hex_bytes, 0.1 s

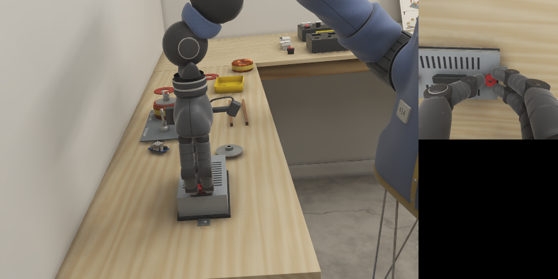R -53 421 769, 1 100 0, -5 0 -100, 9, tips 0 -16 176, 15 14 178, -15 16 178. Camera 494, -4 40 92, 100 9 0

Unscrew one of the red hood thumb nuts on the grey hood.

7F58007FB8007FC59CFFF800800800800800800800800800
